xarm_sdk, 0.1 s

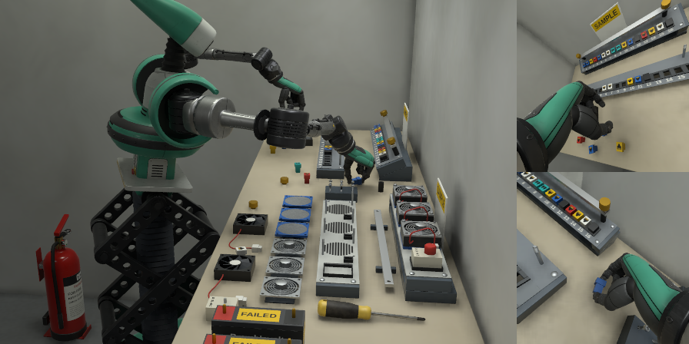R 579 -145 882, 3 27 -96, 100 -10 1, 15, tips 15 25 124, 15 63 126, 7 45 62, -10 43 56, -22 42 51. L 498 225 1012, 0 0 -100, -100 0 0, 19, tips 15 -23 124, 15 -71 125, 6 -43 74, -10 -40 66, -21 -39 60. Base. Camera -239 -1830 1509, 27 91 -31, 96 -29 -1
right.set_servo_cartesian([579.2, -144.7, 881.8, 179.7, -15.5, 84.5])
right.set_gripper_position(130)
right.move_thumb(14.9, 24.8, 124.5)
right.move_index(15.0, 63.4, 125.8)
right.move_middle(6.9, 45.4, 62.3)
right.move_ring(-10.4, 43.2, 55.6)
right.move_little(-22.0, 41.7, 50.6)
left.set_servo_cartesian([498.1, 224.6, 1012.5, -179.8, -0.1, -90.1])
left.set_gripper_position(172)
left.move_thumb(14.7, -22.8, 124.0)
left.move_index(15.1, -71.4, 125.0)
left.move_middle(6.2, -43.1, 73.8)
left.move_ring(-10.0, -40.3, 65.9)
left.move_little(-21.2, -38.8, 59.8)
base.move(0.0, 0.0, 0.0)

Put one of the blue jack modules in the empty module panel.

right.set_servo_cartesian([579.0, -144.5, 877.1, 179.7, -15.6, 84.5])
right.set_gripper_position(0)
right.move_thumb(17.3, 54.7, 114.4)
right.move_index(20.8, 35.2, 113.6)
right.move_ring(-10.7, 43.5, 55.5)
right.move_little(-21.5, 41.7, 50.5)
left.set_servo_cartesian([498.2, 224.6, 1012.5, -179.8, -0.1, -90.1])
left.set_gripper_position(170)
left.move_thumb(14.6, -22.9, 124.0)
left.move_index(15.0, -71.0, 125.0)
left.move_middle(6.1, -43.6, 73.4)
left.move_ring(-10.0, -40.4, 65.9)
left.move_little(-20.8, -38.7, 59.8)
base.move(0.1, -0.1, 0.0)
